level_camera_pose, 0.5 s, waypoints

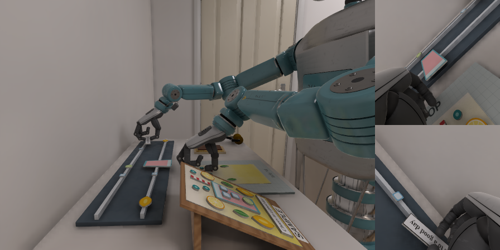R -164 205 797, 0 100 0, -98 0 -19, 7, tips 18 31 107, 18 61 108, 6 44 68. L 27 227 530, -4 100 0, 100 4 2, 21, tips 16 -21 107, 17 -72 108, 6 -43 73. Base. Camera 234, 0 17 99, 100 1 0
R459551449500600500402500481007t500500500i500500500m500500500 L507557383496600500600504502021t500500500i500500500m500500500 B500500500

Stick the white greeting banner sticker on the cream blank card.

R471549440501600500417500445000t500506497i501494497m500500496 L501549376500600500600500502016t500497499i500504499m499499500
